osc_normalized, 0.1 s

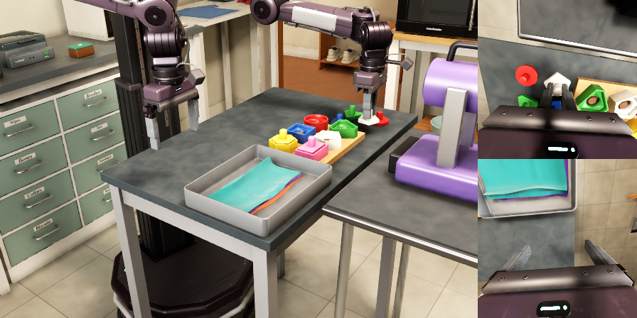R 417 -196 135, 0 0 -100, 26 -97 0, 110. L 502 350 58, 0 0 -100, 31 -95 0, 17. Base. Camera 1307 -673 570, -72 52 -45, 60 80 -5

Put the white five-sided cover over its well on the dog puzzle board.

[0.000, 0.000, 0.000, 0.000, 0.000, 0.000, -0.99, 0.001, -0.006, 0.034, 0.000, 0.000, 0.000, 0.74, 0.000, 0.000, 0.000]
